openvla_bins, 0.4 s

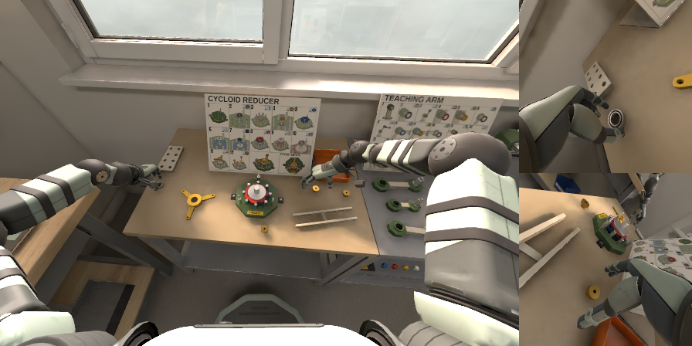R 217 48 736, 0 61 79, -100 -6 5, 81, tips 13 -10 103, 20 89 104, 5 90 105, -8 33 55. L -398 36 761, 0 62 79, 0 79 -62, 28, tips 13 -12 104, 13 -67 106, 6 -37 62, -8 -34 55. Base. Head 0 52. Camera 644, 0 -62 -79

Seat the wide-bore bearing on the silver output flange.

128 128 128 128 128 128 255 128 128 128 128 128 128 128 128 128 128 128 128 127 133 134 128 127 128 89 128 128 128 128 128 128 128 128 128 128 128 128 128 128 128 128 128
